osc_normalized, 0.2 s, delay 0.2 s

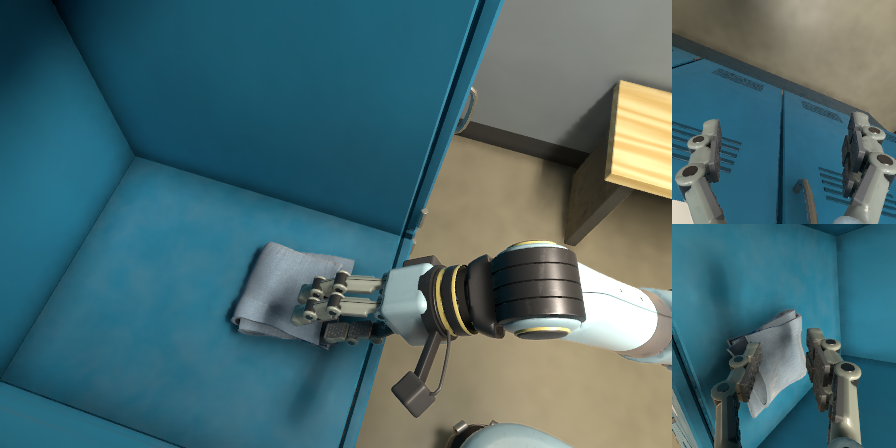R 533 -276 1086, 78 -10 -62, 56 -33 76, 44. L 501 241 879, 0 0 -100, 0 100 0, 104. Camera 540 -108 1636, -5 -46 -89, -100 4 3

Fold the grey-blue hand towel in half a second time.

[-0.102, -0.079, -0.033, -0.118, -0.112, -0.023, 0.16, 0.000, 0.000, 0.000, 0.000, 0.000, 0.000, -1.00]
